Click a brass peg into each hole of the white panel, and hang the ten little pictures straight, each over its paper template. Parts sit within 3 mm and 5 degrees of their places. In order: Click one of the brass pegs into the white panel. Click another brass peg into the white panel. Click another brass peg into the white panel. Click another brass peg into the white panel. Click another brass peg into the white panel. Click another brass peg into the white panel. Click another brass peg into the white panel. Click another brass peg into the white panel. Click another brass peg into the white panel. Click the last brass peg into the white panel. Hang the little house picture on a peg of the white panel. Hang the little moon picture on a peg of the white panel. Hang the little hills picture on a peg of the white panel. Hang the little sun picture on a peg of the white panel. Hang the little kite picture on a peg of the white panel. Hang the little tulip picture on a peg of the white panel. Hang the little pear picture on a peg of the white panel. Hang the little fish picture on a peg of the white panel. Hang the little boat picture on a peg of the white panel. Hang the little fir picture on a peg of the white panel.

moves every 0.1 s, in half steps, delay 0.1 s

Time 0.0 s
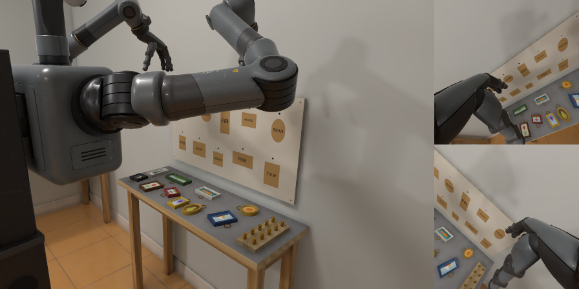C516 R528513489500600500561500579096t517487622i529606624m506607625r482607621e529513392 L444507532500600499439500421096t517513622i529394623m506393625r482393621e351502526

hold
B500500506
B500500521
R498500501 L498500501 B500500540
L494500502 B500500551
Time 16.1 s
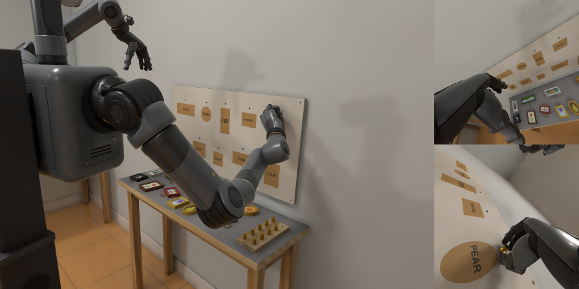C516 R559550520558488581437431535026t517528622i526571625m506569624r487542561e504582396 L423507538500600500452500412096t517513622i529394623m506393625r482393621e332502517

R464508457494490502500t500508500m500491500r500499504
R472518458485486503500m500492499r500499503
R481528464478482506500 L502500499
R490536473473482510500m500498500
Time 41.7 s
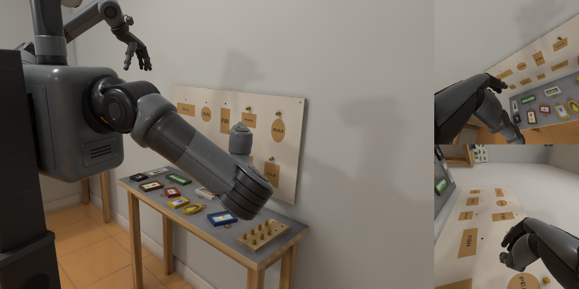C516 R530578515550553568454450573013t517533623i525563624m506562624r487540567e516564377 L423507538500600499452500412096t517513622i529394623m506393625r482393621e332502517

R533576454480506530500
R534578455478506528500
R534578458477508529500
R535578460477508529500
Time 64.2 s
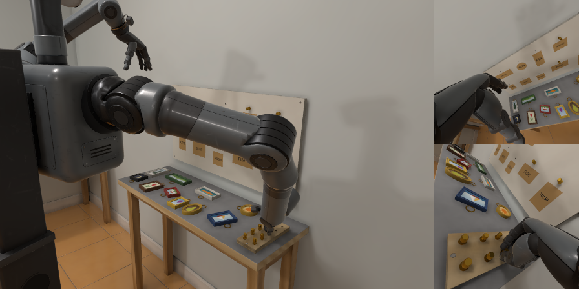C516 R549645473500599511502489599002t517538623i524556624m506558625r487540566e527540381 L423507538500600500452500412096t517513622i529394623m506393625r482393621e332502517

Rt503530486r500500497
Rm500482491r500500497
Rr500500497
hold
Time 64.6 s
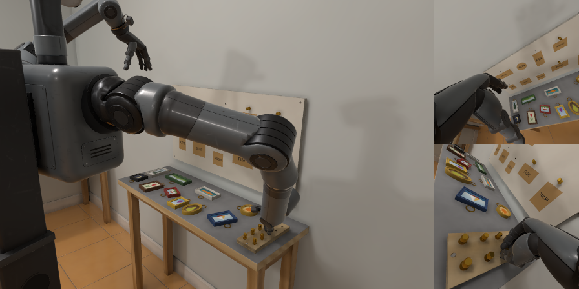C516 R549645472500599511502489599001t517540623i524556624m506558625r487540562e527540381 L423507538500600500452500412096t517513622i529394623m506393625r482393621e332502517

R500498500r500501497
R500484500
R498466501
R497454502t503528486m500481490r500501498
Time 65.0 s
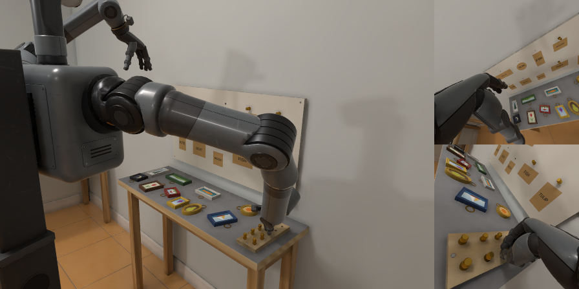C516 R549643473500599511502489599000t517540623i524556624m506558625r487541558e527539381 L423507538500600500452500412096t517513622i529394623m506393625r482393621e332502517

R495450504503498498500
R485444513510494490500
R475440523519492481500
R469436532524490478500
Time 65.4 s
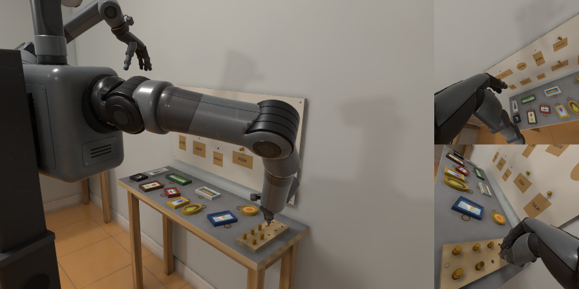C516 R547632474503599515499485599000t518540623i524556624m506558625r487542557e527533377 L423507538500600499452500412096t517513622i529394623m506393625r482393621e332502517

R467436539524490478500t503530485i499485493m500480489r500501500
R461434548524490475500t503529485
R458432555524490475500t503532483i499484493m500479488
R458432558522492476500t504535480i499482492m500477487
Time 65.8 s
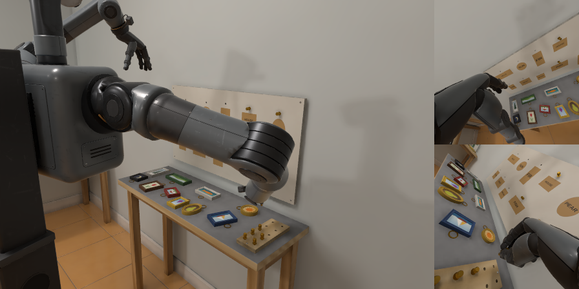C516 R540618484518593533488469594000t518540623i524555624m506558625r486543556e521543367 L423507538500600500452500412096t517513622i529394623m506393625r482393621e332502517

R456434559521492477500
R455434560519492479500t503531484i499485493m500479488
R454434563518492477500t502527487i499487494m500480489e496538525
R454436563518494477500e498536534
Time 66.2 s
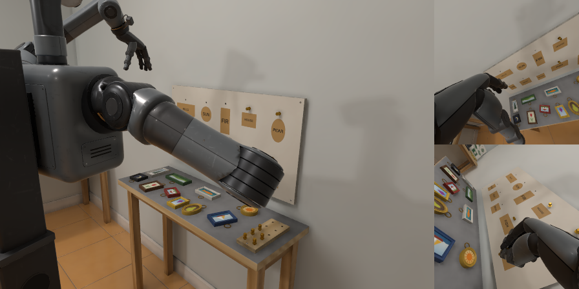C516 R531602497531582548476458588000t517541623i524555624m506558625r486543556e518554367 L423507538500600500452500412096t517513622i529394623m506393625r482393621e332502517

R456438565516494478500e497538540
R456438565516494478500e497538547
R456438565516494478500e499536553
R457440566516494478500e498532558
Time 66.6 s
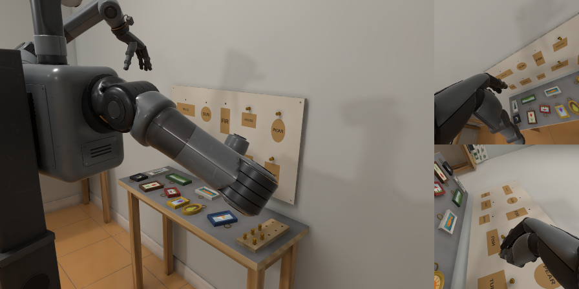C516 R522588512542569559464453581000t517540623i524555624m506558625r486543556e517562376 L423507538500600500452500412096t517513622i529394623m506393625r482393621e332502517

R458440568516494478500e496530565
R459440569518496477500e493528569
R459442569517496475500e491526573
R460442571516496474500
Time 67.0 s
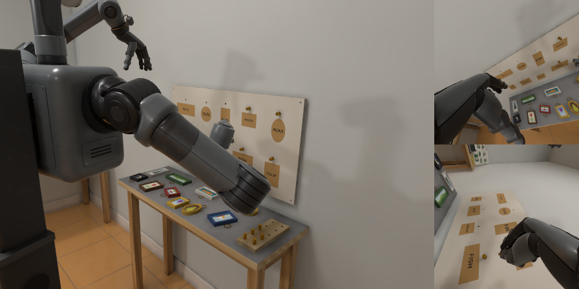C516 R513574527551553568453450573000t517540623i524555624m506558625r486543556e517568390 L423507538500600500452500412096t517513622i529394623m506393625r482393621e332502517

R462442570516496474500
R463444572517498473500t503532483i499485493m500478487
R467446571519498471500t504535480i499483492m500476485
R472452570520498470500t505539477i498481491m500474484
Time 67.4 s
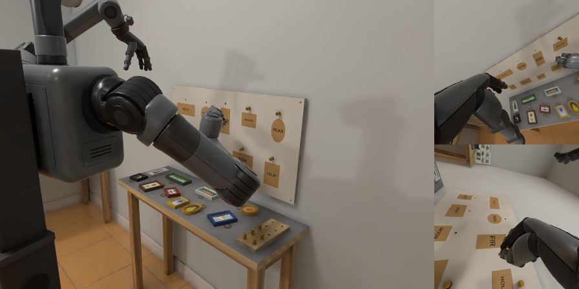C516 R505560543558533575442453566000t517540623i524555624m506558625r486543556e513573408 L423507538500600500452500412096t517513622i529394623m506393625r482393621e332502517

R478458565519498469500t505538477
R486464559518500470500
R493470552516500474500
R503480545512500479500
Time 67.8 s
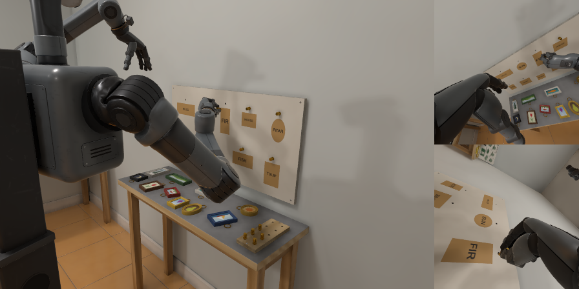C516 R500550558562508578431459559000t517541623i524554624m506559625r486543556e502579423 L423507538500600500452500412096t517513622i529394623m506393625r482393621e332502517

R509490536508500487500t504535480i499484492m500475484
R507500520t503529485i499487494m500478487r500500499
Rt502526487i499489495m500479488
hold
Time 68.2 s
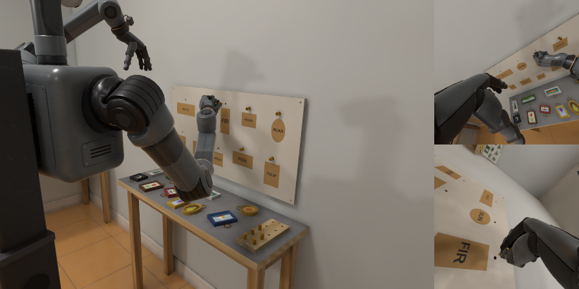C516 R501547566562496578427463557000t517541623i524554624m506559625r486543556e486584432 L423507538500600500452500412096t517513622i529394623m506393625r482393621e332502517

Rt503527487
hold
hold
R500498500
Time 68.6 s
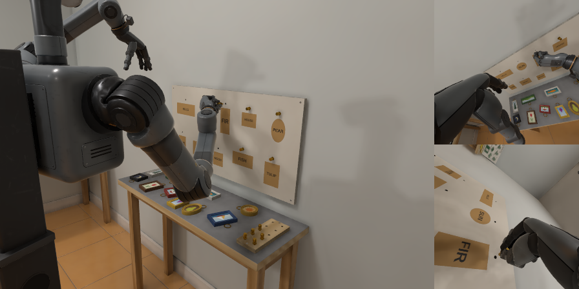C516 R502547566563496578427463557000t517540623i524554623m506558625r486543556e486584432 L423507538500600500452500412096t517513622i529394623m506393625r482393621e332502517

R500496500
hold
hold
hold
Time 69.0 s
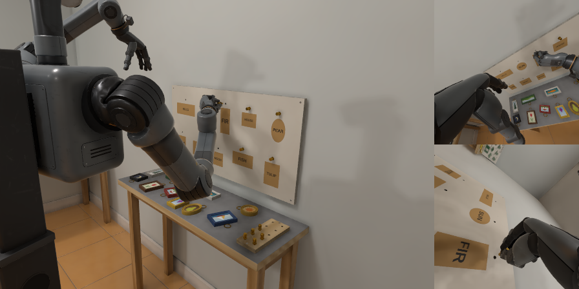C516 R502547566563496578427463557000t517540623i524554623m506558625r486543556e486584432 L423507538500600500452500412096t517513622i529394623m506393625r482393621e332502517

hold
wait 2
Re488504501
hold
Re486506501
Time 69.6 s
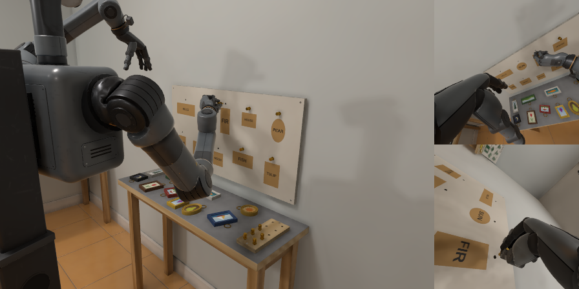C516 R502546566563496578427462557000t517540623i524554623m506558625r486543556e486584433 L423507538500600500452500412096t517513622i529394623m506393625r482393621e332502517

hold
R500502500499502498500t503529486i499488495m500478487r500500501e486506501
Rt502527487i499489495m500479487e482506503
R504502505504502495500
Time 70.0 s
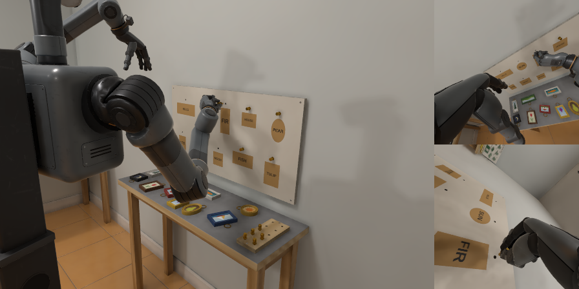C516 R502546566563496578427463557000t517540623i524554624m506558625r486543556e483585433 L423507538500600500452500412096t517513622i529394623m506393625r482393621e332502517

R512508516513504488500
R518514521514506485500
R516510523t503529486i499488495m500478487e470492524
R515502517t503527487i499490495m500479487
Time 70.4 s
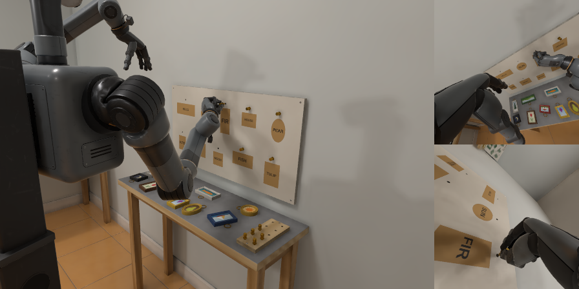C516 R504548569564486575426464557000t517540623i524554623m506558625r486543556e471586438 L423507538500600500452500412096t517513622i529394623m506393625r482393621e332502517

R512500506t503529486i499489495m500478487
Rt504533483i499487494m500476485
Rt505537479i499485493m500475483
Rt505539478i499484493m500474483
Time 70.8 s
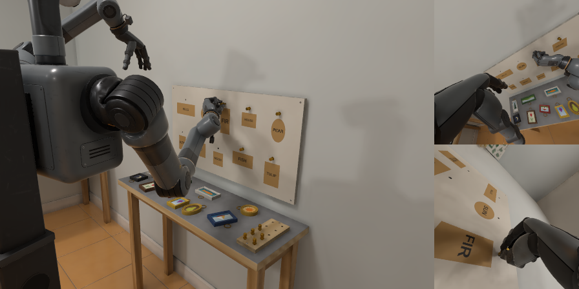C516 R505548570564485575425465556000t517540623i524553623m506558625r486543556e471585439 L423507537501600500452500412096t517513622i529394623m506393625r482393621e332502517

R506502505
R500502497
R496502495
R496502495t505537479i499486493
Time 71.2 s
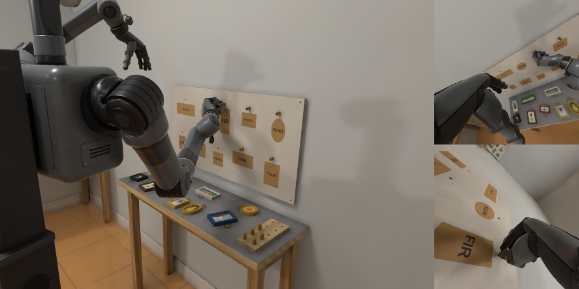C516 R505548570564485575426465557000t516540623i524553623m506558625r486543556e471586438 L423507538501600500452500412096t517513622i529394623m506393625r482393621e332502517

R499500498t504531485i499489495m500477486r500500499
R506498505t503527487i499491496m500479487
R511498509
R511500509t504530485i499490495m500478486
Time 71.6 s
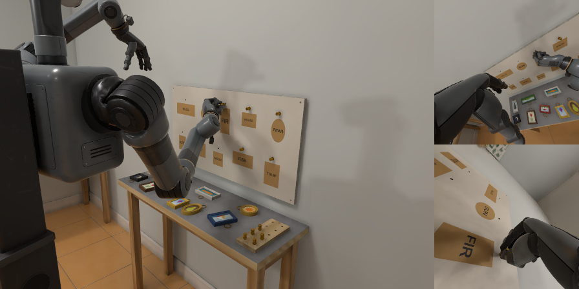C516 R505548570564485575426465557000t516539623i524553623m506558625r486543556e471586438 L423507538500600500452500412096t517513622i529394623m506393625r482393621e332502517

Rt505533483i499487494m500476485r500500501
Rt505537479i499486493m500474483
Rt506539477i499485492m500473482
R506502505
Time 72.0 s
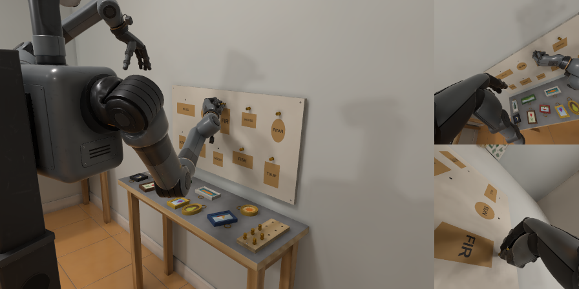C516 R505548570564485575426465557000t516540623i524553623m506558625r486543556e471585439 L423507537501600500452500412096t517513622i529394623m506393625r482393621e332502517

R500502497t506538478i499485493
R495500494
R494496495t506536480i499486494m500474483
R497494500t504530485i499490496m500477486r500500499
